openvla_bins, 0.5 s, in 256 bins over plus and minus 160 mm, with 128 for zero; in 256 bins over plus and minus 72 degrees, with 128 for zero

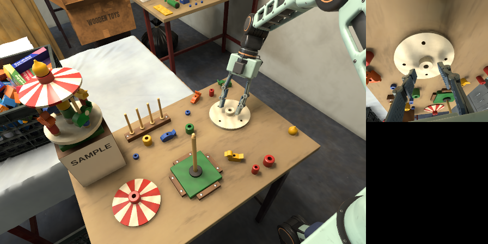R 178 -61 847, -21 88 43, 80 41 -45, 57. Base. Camera 656, -7 -66 -75

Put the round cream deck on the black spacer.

129 134 135 128 128 128 48 128 128 128
